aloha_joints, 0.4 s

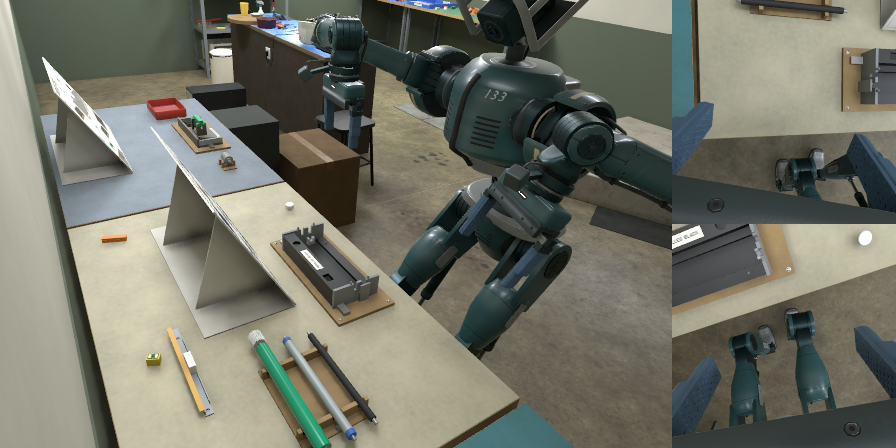R joints 111 32 -87 104 -70 99 -106, 405 -96 274, 0 0 -100, 0 -100 0, 110. L joints 120 92 -98 122 -82 86 -155, 385 375 249, 38 -17 -91, -13 -98 13, 110. Torso joints 357. Base. Camera 876 794 657, -40 -75 -53, -90 44 5
[2.101, 1.614, -1.706, 2.123, -1.425, 1.496, -2.709, 1.00, 1.930, 0.553, -1.523, 1.812, -1.215, 1.722, -1.847, 1.00, 0.357, 0.000, 0.000, 0.000]

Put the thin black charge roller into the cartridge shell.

[2.100, 1.613, -1.707, 2.120, -1.425, 1.494, -2.710, 1.00, 1.929, 0.551, -1.523, 1.809, -1.215, 1.723, -1.849, 1.00, 0.357, 0.084, 0.059, -0.035]
